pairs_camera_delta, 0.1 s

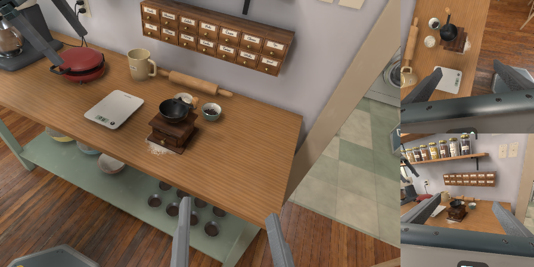R 45 122 345, 1 -68 74, 95 24 21, 128. L -333 -227 600, 36 62 70, -10 77 -63, 128. Camera 1606, 8 -68 -72

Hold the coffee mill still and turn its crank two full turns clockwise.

R: position x=-2 y=+23 z=+24 rotation rx=+0.1 ry=+0.0 rz=+0.0 | L: position x=-3 y=+23 z=+24 rotation rx=+0.0 ry=+0.0 rz=+0.0
